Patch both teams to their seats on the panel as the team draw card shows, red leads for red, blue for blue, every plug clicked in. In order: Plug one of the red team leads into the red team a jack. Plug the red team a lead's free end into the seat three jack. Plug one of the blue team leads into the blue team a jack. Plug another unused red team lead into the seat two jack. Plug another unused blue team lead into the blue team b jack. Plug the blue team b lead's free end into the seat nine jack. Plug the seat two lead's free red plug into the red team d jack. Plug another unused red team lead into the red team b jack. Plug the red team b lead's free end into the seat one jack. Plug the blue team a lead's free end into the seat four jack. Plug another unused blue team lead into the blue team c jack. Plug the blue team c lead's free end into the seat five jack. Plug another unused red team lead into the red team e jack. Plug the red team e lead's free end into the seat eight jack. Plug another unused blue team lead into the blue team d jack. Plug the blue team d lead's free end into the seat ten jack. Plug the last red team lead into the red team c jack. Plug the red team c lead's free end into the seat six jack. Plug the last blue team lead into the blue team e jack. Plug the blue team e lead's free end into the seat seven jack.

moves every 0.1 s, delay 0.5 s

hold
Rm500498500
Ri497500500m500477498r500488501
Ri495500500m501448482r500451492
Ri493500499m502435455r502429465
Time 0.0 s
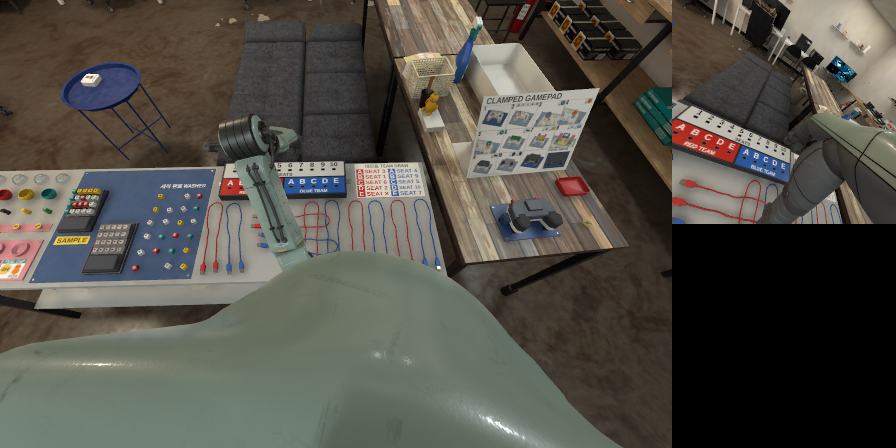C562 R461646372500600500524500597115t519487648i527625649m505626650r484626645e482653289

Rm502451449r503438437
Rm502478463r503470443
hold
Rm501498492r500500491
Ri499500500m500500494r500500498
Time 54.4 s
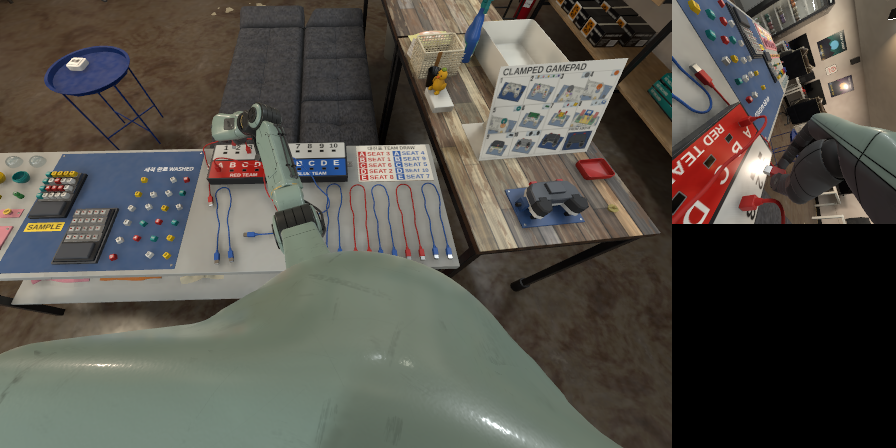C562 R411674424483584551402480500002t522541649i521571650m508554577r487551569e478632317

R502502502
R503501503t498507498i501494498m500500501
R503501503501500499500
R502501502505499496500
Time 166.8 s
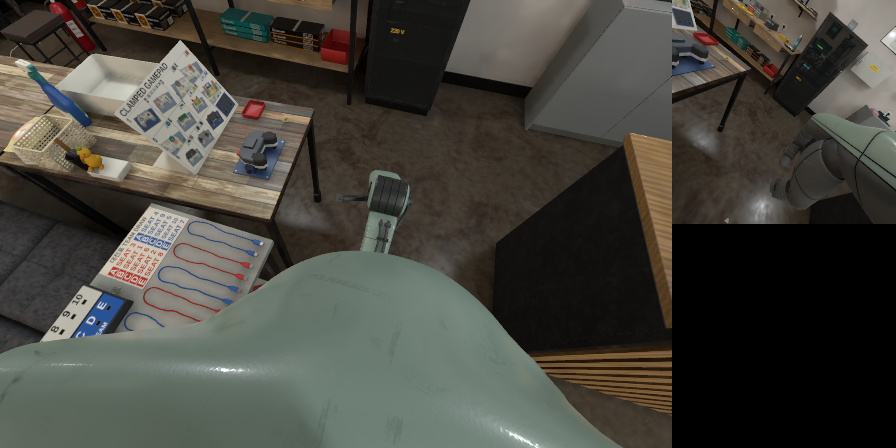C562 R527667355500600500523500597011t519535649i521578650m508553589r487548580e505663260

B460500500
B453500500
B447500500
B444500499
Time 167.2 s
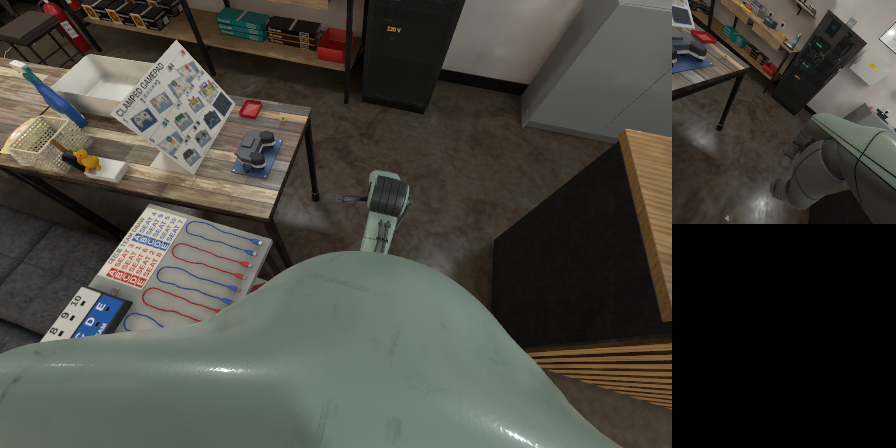C562 R526667354500600500523500597011t519535649i521578650m508553589r487548580e505663259

B443500499
B445500499
B448500499
B454500499
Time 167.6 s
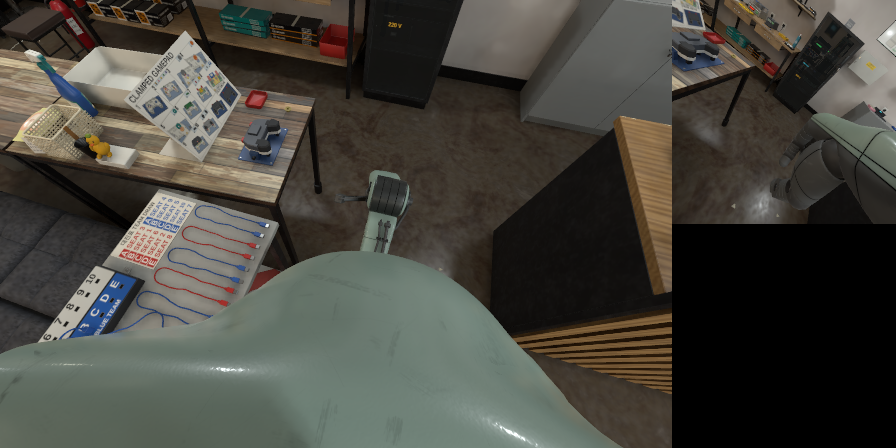C562 R526667354500600500523500597011t519535649i521578650m508553589r487548580e505663262

B461500500
B469500500
B479500500
B490500500
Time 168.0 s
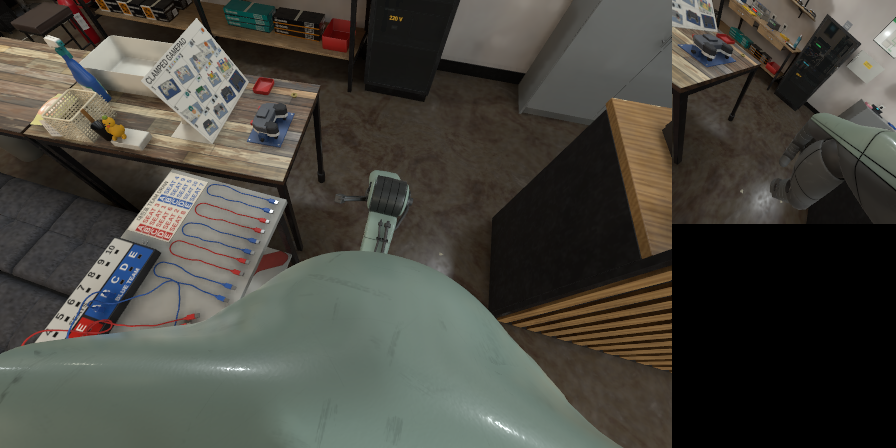C562 R527667355500600500523500597011t519535649i521578650m508553589r487548580e506663263

B498500502
B501500506
B501500511
B500500516
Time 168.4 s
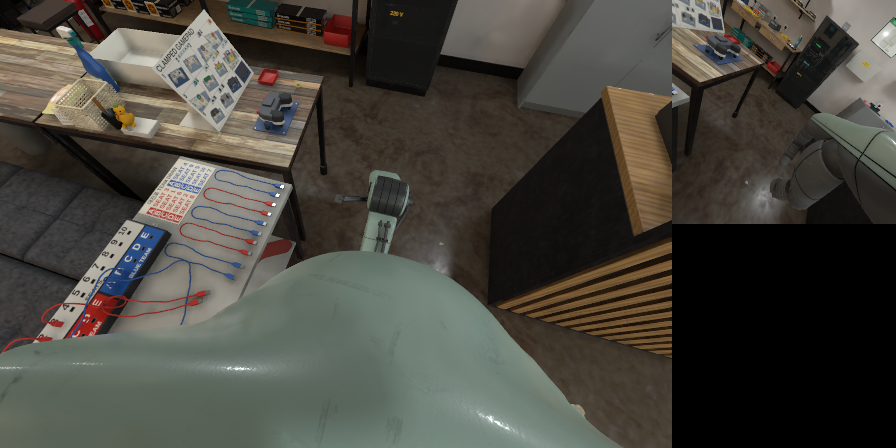C562 R527667355500600500523500597011t519535649i521578650m508553589r487548580e505663261

B500500521
R499500500 B500500526
B500500531
B500500535
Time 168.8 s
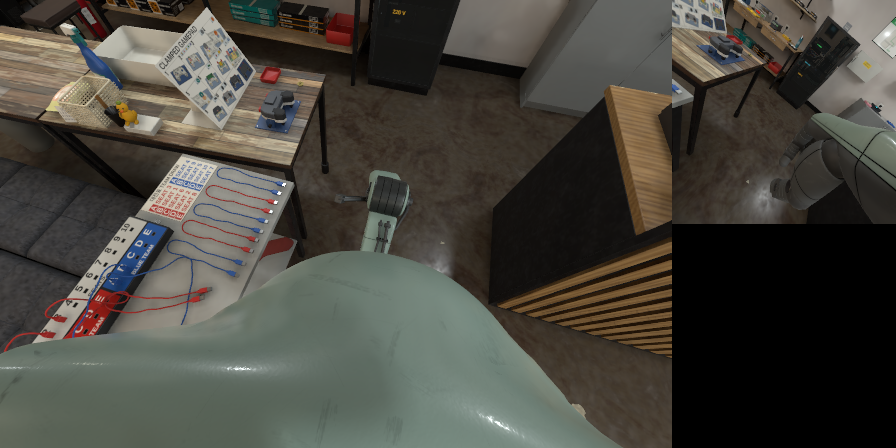C562 R526667354500600500523500597011t519535649i521578650m508553589r487548580e505663259

B500500539
B500500543
B500500547
B500500551
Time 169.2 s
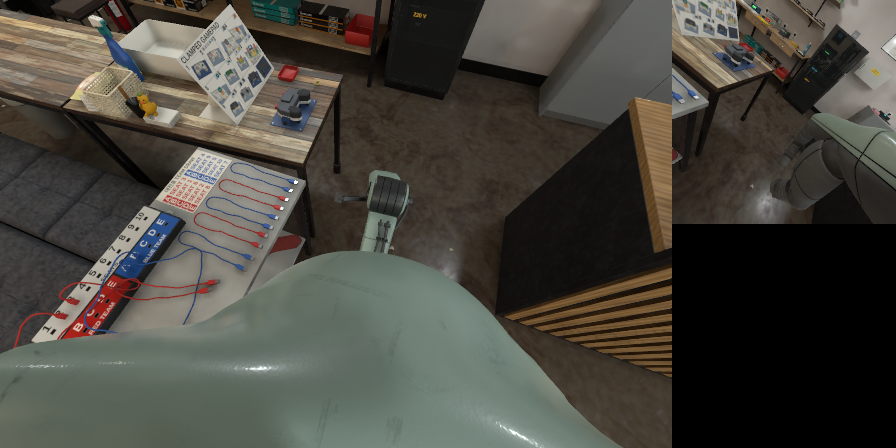C562 R526667355500600500523500597011t519535649i521578650m508553589r487548580e505663259

B500500554
R499499500 B500500557
B500500560
B500500562
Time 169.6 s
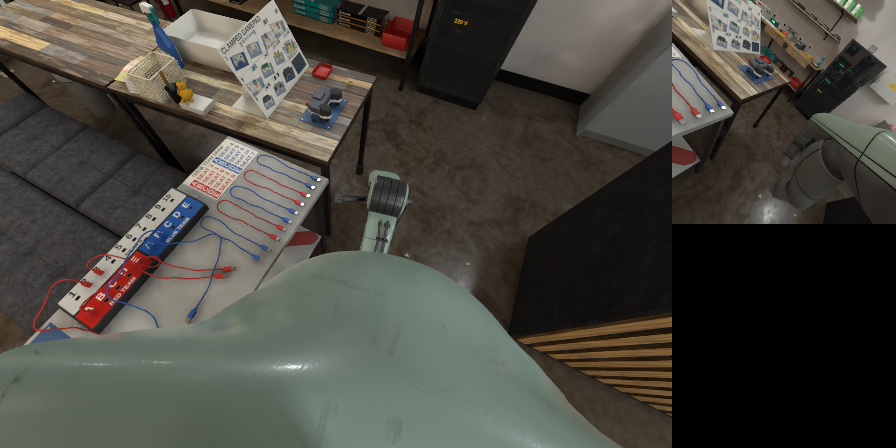C562 R526667355500600500523500597011t519535649i521578650m508553589r487548580e505663259

B500500564
B500500566
B500500567
B500500568
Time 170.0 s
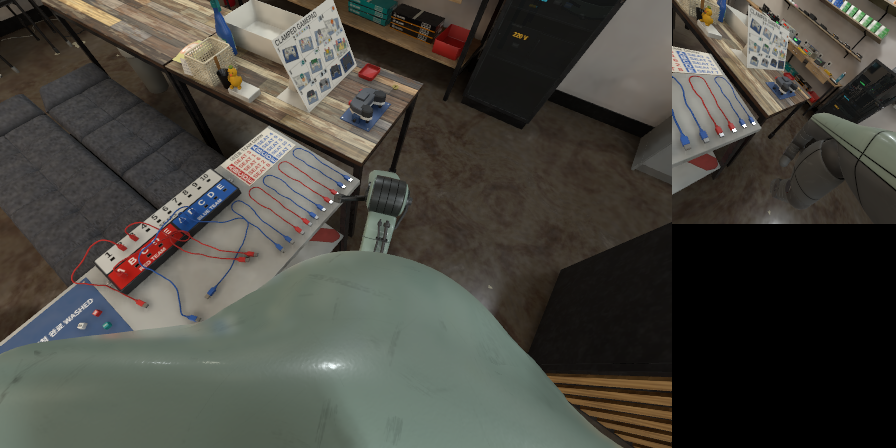C562 R526667355500600500523500597011t519535649i521578650m508553589r487548580e506663259

B500500568
B500500569
B500500569
B500500568
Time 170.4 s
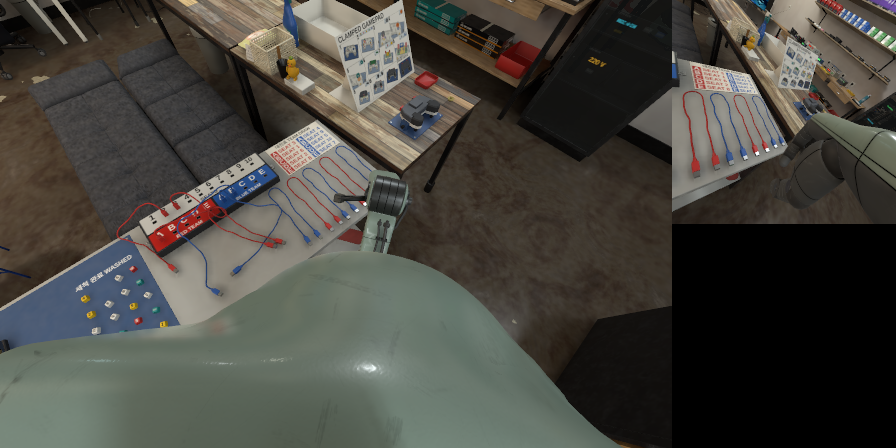C562 R526667355500600500523500597011t519535649i521578650m508553589r487548580e506663259

B500500567
B500500565
B500500563
B500500562
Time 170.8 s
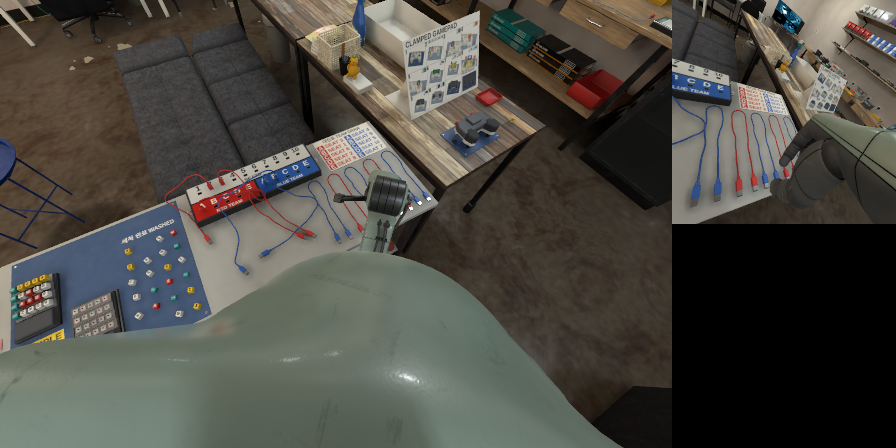C562 R526667355500600500523500597011t519535649i521578650m508553589r487548580e505663259

B500500560
B500500557
B500500553
B500500550
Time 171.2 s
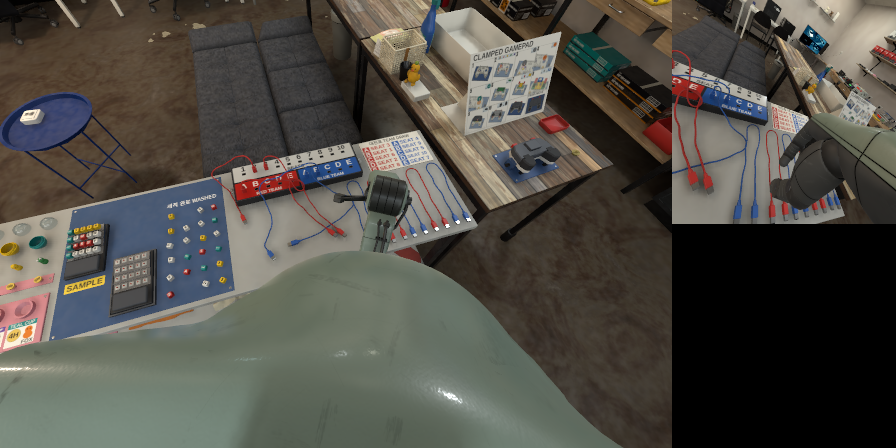C562 R526667355500600500523500597011t519535649i521578650m508553589r487548580e506663259

B500500547
B500500543
B500500539
B500500534
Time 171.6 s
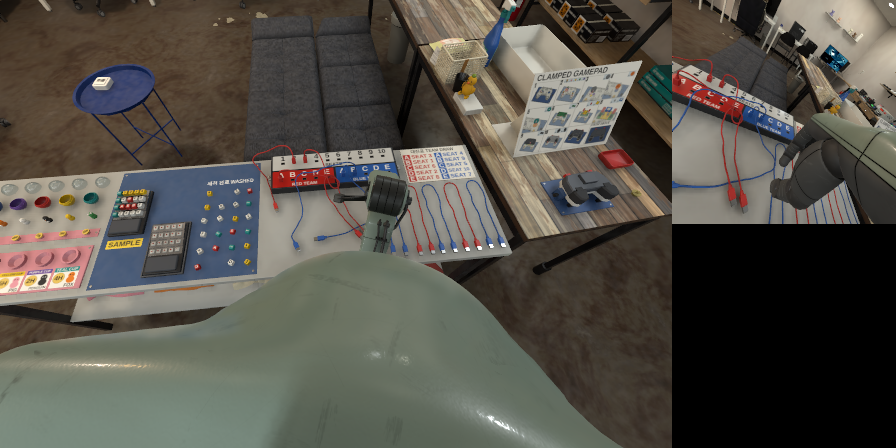C562 R526667355500600500523500597011t519535649i521578650m508553589r487548580e505663259

R501500500 B500500530
B500500525
B500500521
B500500516
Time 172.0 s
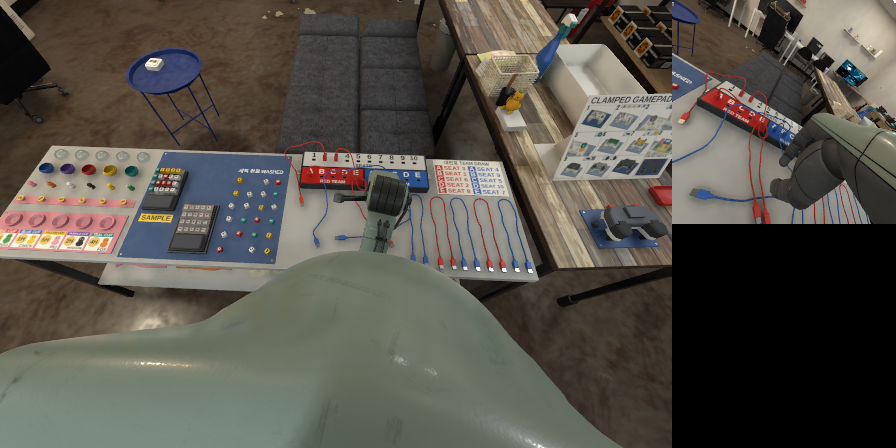C562 R526667355500600500523500597011t519535649i521578650m508553589r487548580e505663259

R501500500 B500500510
B500500505
hold
hold
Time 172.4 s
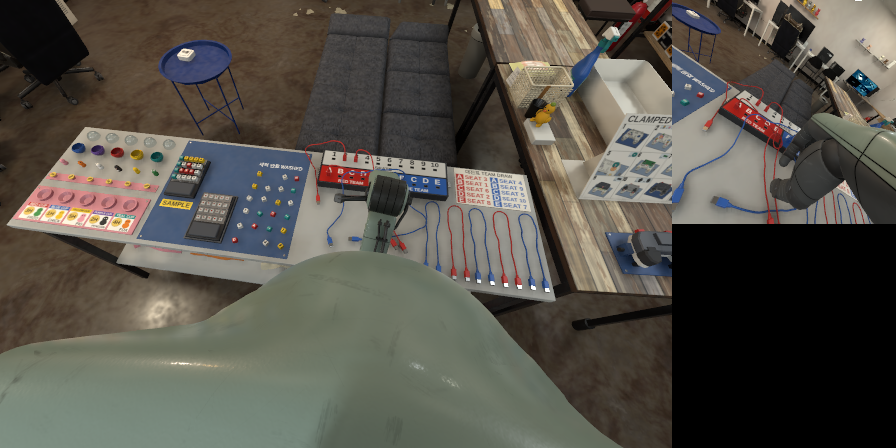C562 R526667355500600500523500597011t519535649i521578650m508553589r487548580e505663259

hold
R500498500
R500492500e500492500
R500484500e500483499
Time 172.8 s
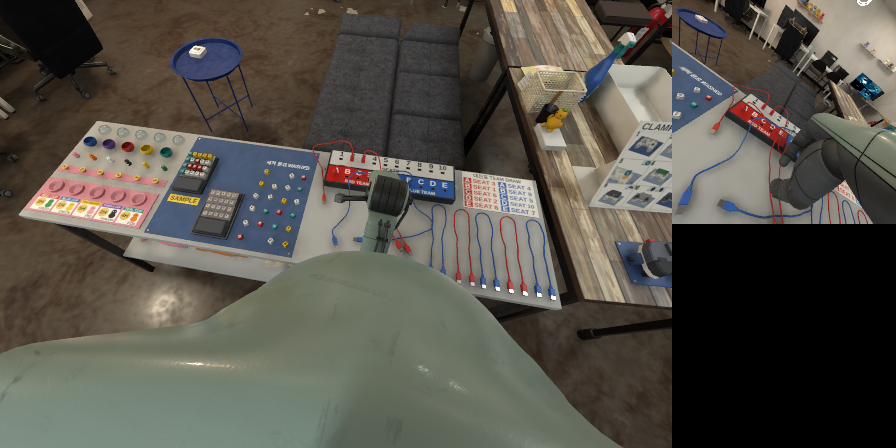C562 R527667355500600500523500597011t519535649i521578650m508553589r487548580e505663260

R500478500e500479500
R500474500e501479503
R500475500e501479503
R500479500e500480501
R500481500e500481500
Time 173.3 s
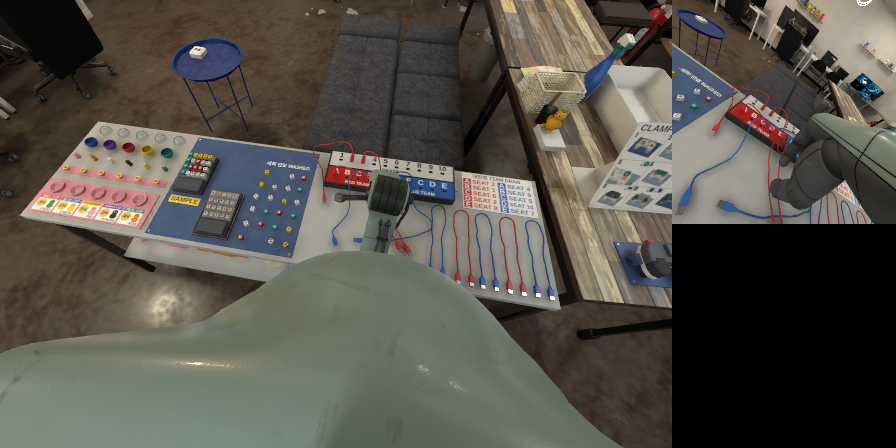C562 R527667355500600500523500597011t519535649i521578650m508553589r487548580e505663260

R500482500e500481499
R500482500e500480499
R500486500e499480495
hold
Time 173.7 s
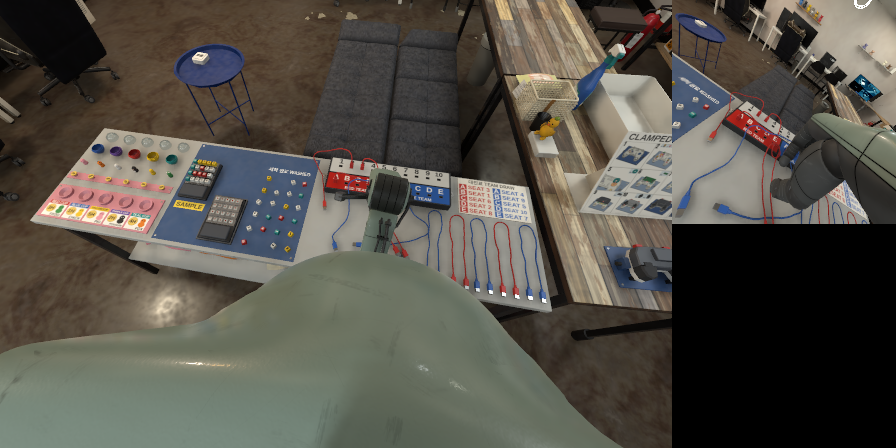C562 R527665354500600500523500597011t519535649i521578650m508553589r487548580e505663261

hold
hold
hold
R500499500
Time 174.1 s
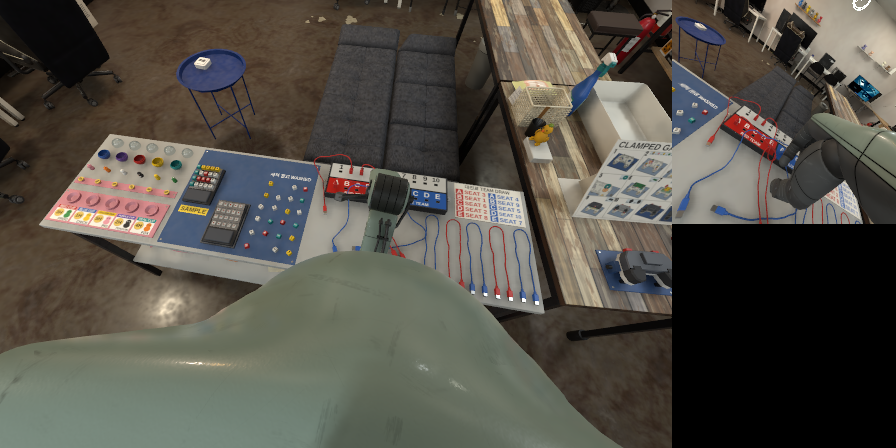C562 R527666355500600500523500597011t519535649i521578650m508553589r487548580e505664261

R499500500
R495508498500502499500
R490518495499506499500
R485526493498512498500
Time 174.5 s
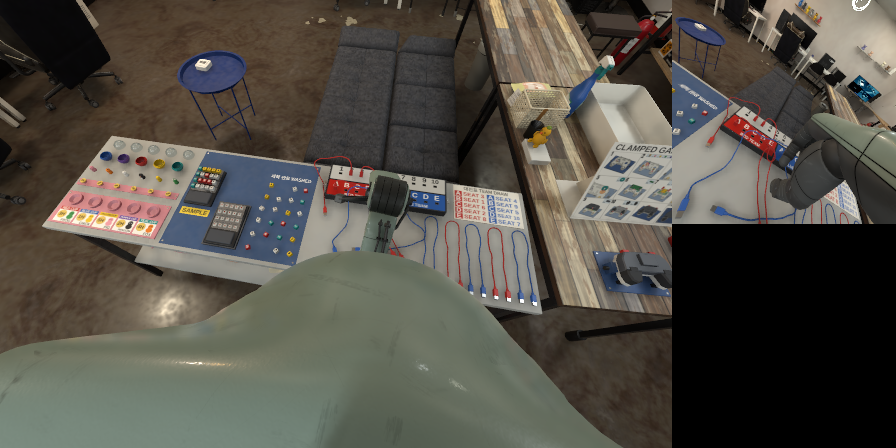C562 R527667355500600500523500597011t519535649i521578650m508553589r487548580e505663259

R482530492497517496500
R481531492497520495500
R482531493497521495500
R483530493496522496500
R484528493496522496500
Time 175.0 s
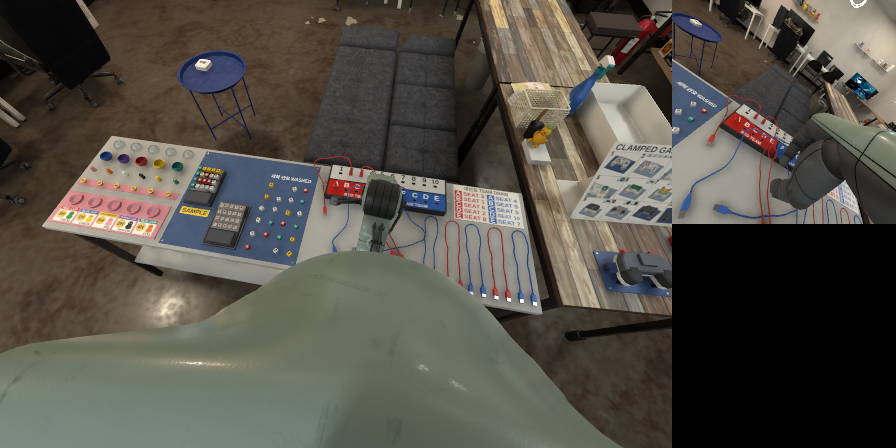C562 R524671354501600499528500596011t519535649i521578650m508553589r487548580e503663256

R484527493497522495500
R483528493497522495500
R483529493496521496500
R483529493496520496500
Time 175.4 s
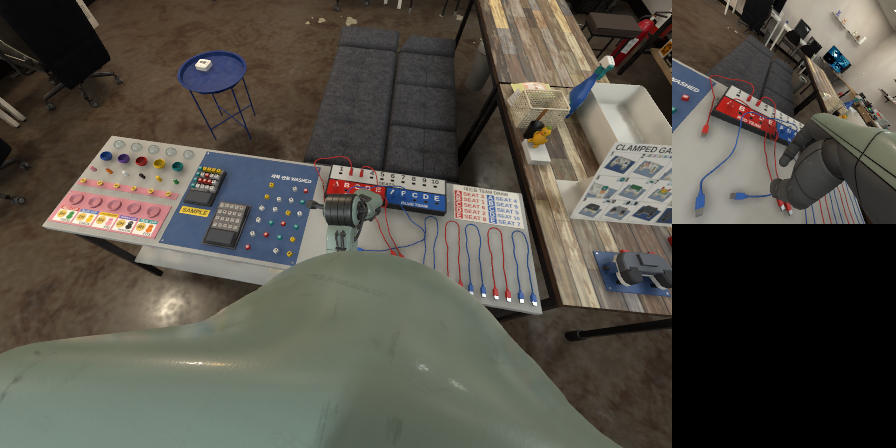C562 R517685350507600493555502584011t519535649i521578650m508553589r487548580e501664248

R484527493497518497500
R485524493497515498500
R486520494498510499500
R488515495499505499500
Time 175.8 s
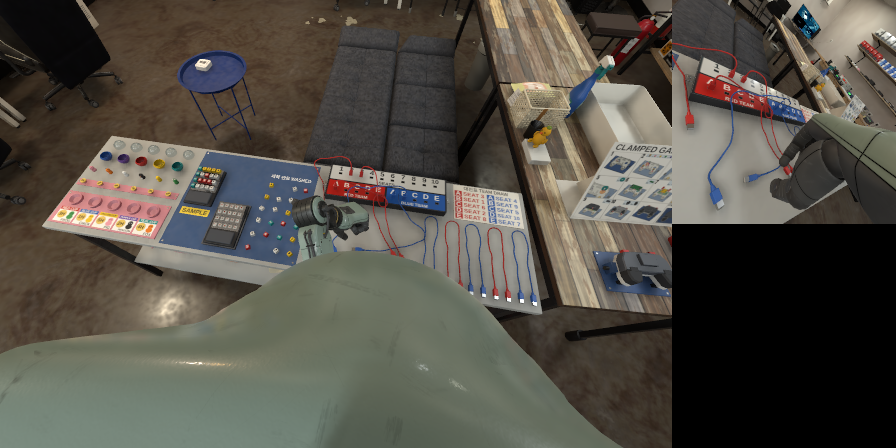C562 R509698346511598485580500560011t519535649i521578650m508553589r487548580e500664252

R493508497
hold
hold
hold
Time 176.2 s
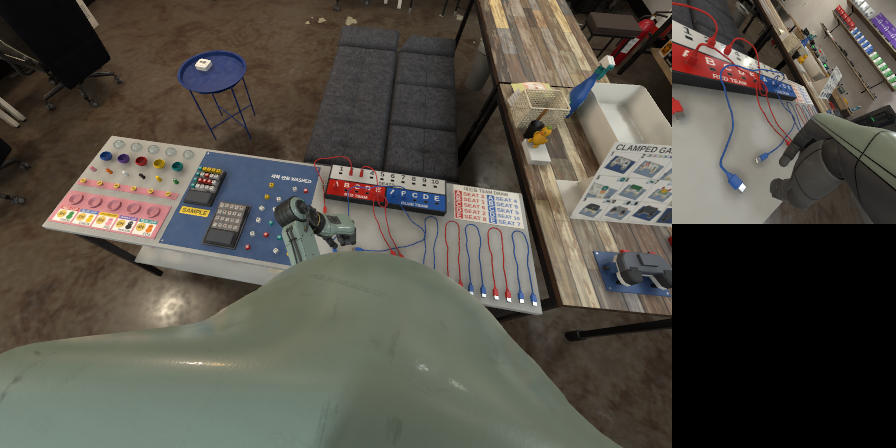C562 R502710343511597478593498536011t519535649i521578650m508553589r487548580e497663260

R500500500
hold
hold
R499510506494501498500
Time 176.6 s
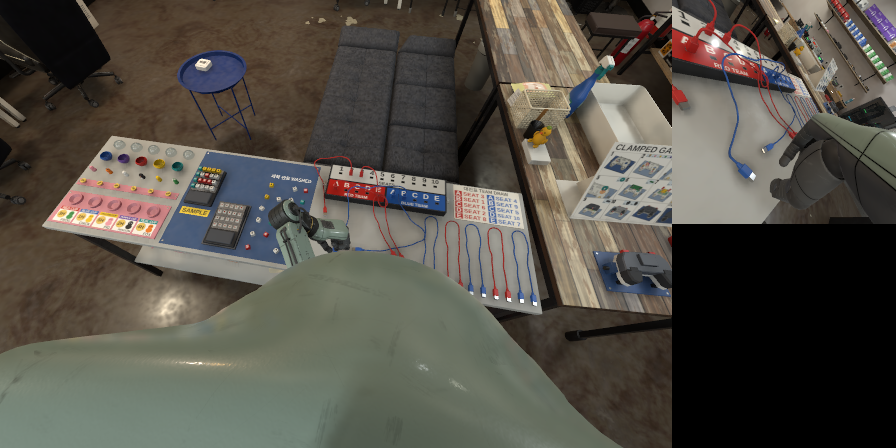C562 R499714341511597476595497532011t519535649i521578650m508553589r487548580e496663261

R498520513488502495500
R498520514486502495500
R498517512487502495500
R499515510488501495500
R499514508489501496500
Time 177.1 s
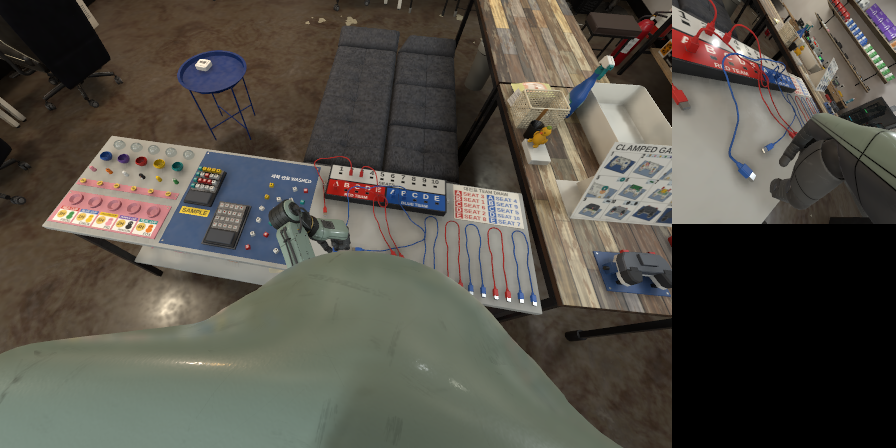C562 R499715342511596475595497531011t519535649i521578650m508553589r487548580e496663261

R499515506491501497500
R499515505493501498500
R500515503495501498500
R500514501497501499500
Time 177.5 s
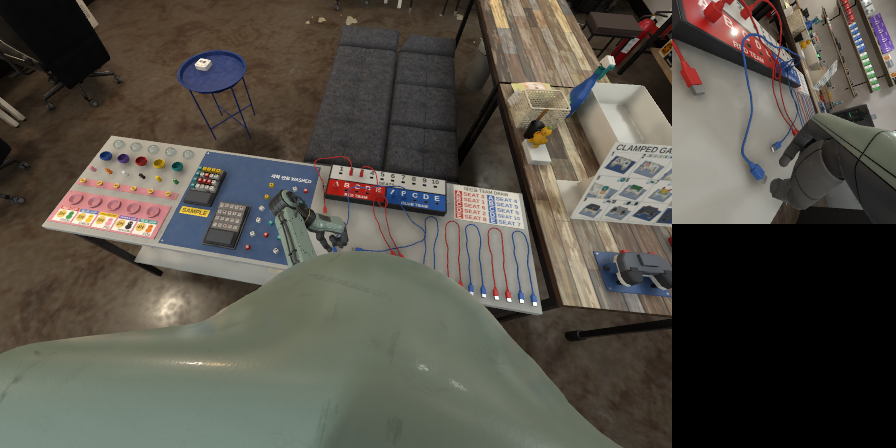C562 R498723346518588455596496529011t519535649i521578650m508553589r487548580e490659277

R500512500499500500500
R500507500
R500502500
hold
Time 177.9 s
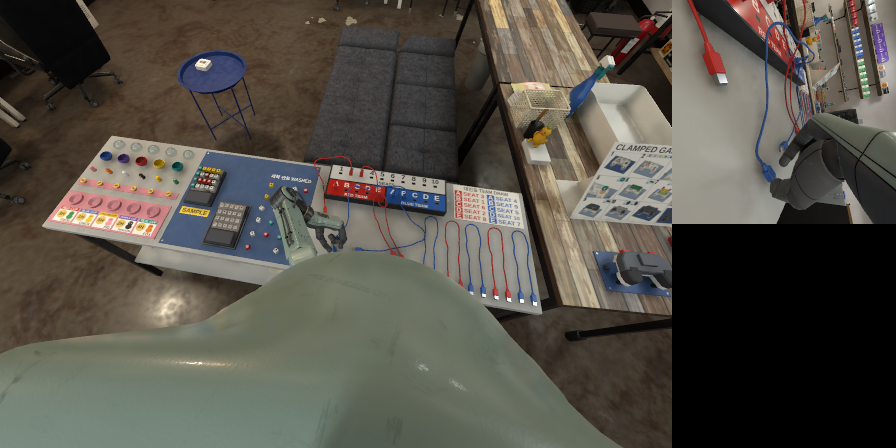C562 R498729348521580443596495528011t519535649i521578650m508553589r487548580e485652292

hold
Rt501502500i500497500
Rt501504500i500495500
Ri500495500
